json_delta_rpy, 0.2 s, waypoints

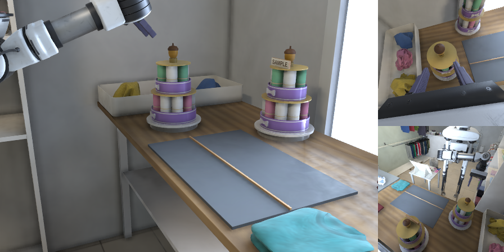R 805 160 358, 64 -18 -74, -27 -96 1, 60. Base. Camera 33 -964 449, 62 72 -31, 76 -65 0

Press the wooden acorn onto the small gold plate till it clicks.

{"arm": {"position": {"x": -14.7, "y": 4.2, "z": 5.7}, "rotation": {"roll": -0.1, "pitch": 0.2, "yaw": -0.2}}}
